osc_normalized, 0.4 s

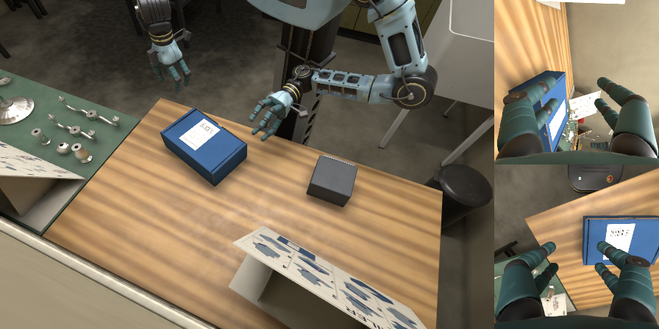R 408 -147 207, 2 1 -100, -2 100 0, 58, tips 18 -37 131, 19 37 131, -19 37 131, -19 -37 131. L 341 146 158, 98 2 -21, 21 1 98, 57, tips 19 37 131, 19 -37 131, -19 -37 131, -19 37 131. Base. Camera 757 475 776, -40 -36 -84, -67 74 0

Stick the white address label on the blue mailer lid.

[-0.005, -0.034, 0.015, 0.001, 0.008, 0.000, -0.04, 0.000, 0.000, 0.000, 0.000, 0.000, 0.000, 0.000, 0.000, 0.000, 0.000, 0.000, 0.000, -0.001, -0.002, 0.001, 0.000, 0.000, 0.000, -0.03, 0.000, 0.000, 0.000, 0.000, 0.000, 0.000, 0.000, 0.000, 0.000, 0.000, 0.000, 0.000, 0.000, 0.000, 0.000]
